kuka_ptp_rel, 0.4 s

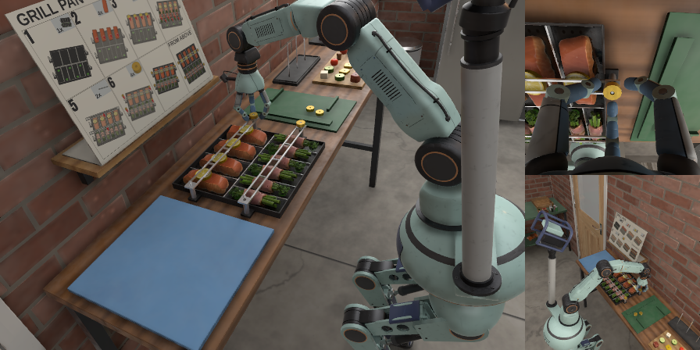R joints 20 29 70 4 70 103, 537 -195 67, 0 0 -100, -56 -83 0, 40, tips 0 -28 146, 24 14 147, -25 14 147. Torso joints 147. Base. Camera 48 810 692, 34 -71 -62, -93 -36 -10

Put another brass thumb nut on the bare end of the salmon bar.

PTP_REL {A1 2.15, A2 -2.29, A3 -0.50, A4 0.82, A5 3.12, A6 -7.99}
GRIP(39.9)
